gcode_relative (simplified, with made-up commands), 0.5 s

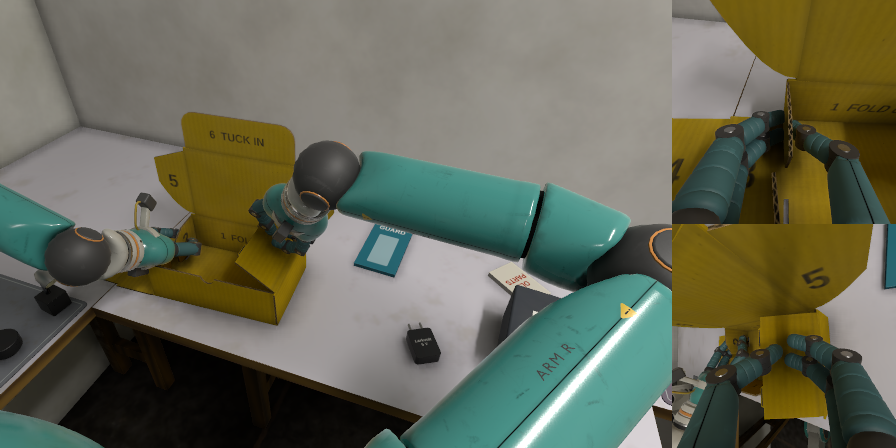R 533 -77 114, 47 42 -78, -8 -85 -51, 2, tips 0 -10 143, 12 11 145, -12 8 144. L 572 108 29, 82 -10 -56, -11 -99 2, 0, tips 0 9 144, 12 -5 146, -12 -5 146. Base. Camera 45 -250 537, 77 13 -62, 18 -98 2

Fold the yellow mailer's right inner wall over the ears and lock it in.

T1 G91 G1 X-0.1 Y-3.4 Z-4.6 A-14.8 B1.3 C-0.5 S15.0
T1 M100 (middle) 0.0 -1.0 -0.2
T2 G91 G1 X0.0 Y0.0 Z0.0 A0.0 B0.0 C0.0 S0.3
